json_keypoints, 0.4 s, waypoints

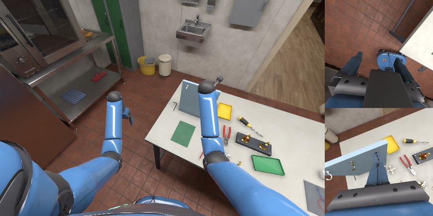R 707 -190 309, 55 -32 -77, -51 -86 0, 5. L 545 330 162, 0 0 -100, 0 -100 0, 94. Base. Camera 107 11 895, 62 10 -78, 15 -99 0
{"right": {"points": [640.7, -151.2, 401.1, 713.1, -179.2, 308.6, 700.2, -201.0, 308.7]}, "left": {"points": [545.4, 329.9, 281.6, 545.4, 272.9, 161.6, 545.4, 386.9, 161.6]}, "base": [0.0, 0.0, 0.000]}

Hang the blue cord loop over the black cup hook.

{"right": {"points": [644.9, -153.0, 377.0, 717.7, -180.6, 284.7, 704.6, -203.0, 284.7]}, "left": {"points": [544.9, 329.9, 281.7, 544.9, 272.9, 161.7, 544.9, 386.9, 161.7]}, "base": [0.0, -0.2, 0.000]}
